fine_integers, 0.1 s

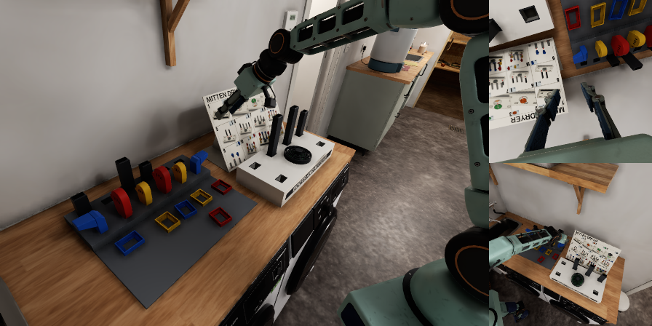R 667 255 274, 50 36 -79, -58 82 0, 52. Base. Camera -52 450 604, 76 -29 -58, -29 -95 9
66686,25479,27361,-7588,23788,2618,5188,0,0,0

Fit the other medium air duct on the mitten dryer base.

65266,30813,27063,-7710,24245,2470,5188,-8,-5,0
